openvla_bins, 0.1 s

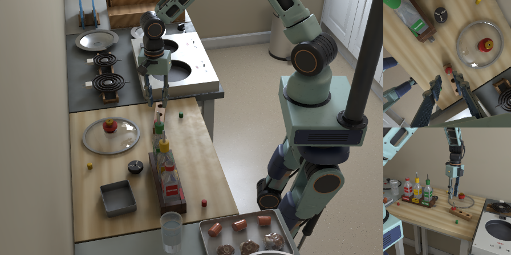R -115 -91 1642, 1 77 63, -99 -10 14, 36. Base. Camera 1972, 0 -77 -64

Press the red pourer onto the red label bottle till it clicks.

128 129 132 128 128 128 66 128 128 128
